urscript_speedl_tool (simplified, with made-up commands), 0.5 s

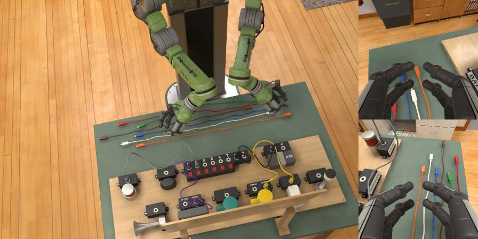R -161 1399 750, -66 71 -27, -37 0 93, 15, tips 18 -15 146, 18 16 146, -18 15 147, -18 -15 146. L 310 1399 847, 70 70 -8, -11 0 -99, 15, tips 18 16 147, 18 -15 147, -18 -15 147, -18 16 147. Base. Camera 1496, -7 87 49, 100 8 0

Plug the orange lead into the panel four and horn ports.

right: speedl(in_tool([0.005, 0.002, 0.009, 0.00, -0.01, 0.00]), a=5)
right: rq_move(225)
right: set_thumb([0.000, 0.000, 0.000])
right: set_index([0.000, 0.000, 0.000])
right: set_middle([0.000, 0.000, 0.000])
right: set_ring([0.000, 0.000, 0.000])
left: speedl(in_tool([-0.005, 0.003, -0.009, 0.00, 0.01, 0.00]), a=5)
left: rq_move(225)
left: set_thumb([0.000, 0.000, 0.000])
left: set_index([0.000, 0.000, 0.000])
left: set_middle([0.000, 0.000, 0.000])
left: set_ring([0.000, 0.000, 0.000])
set_base([0.000, -0.082, -0.004])
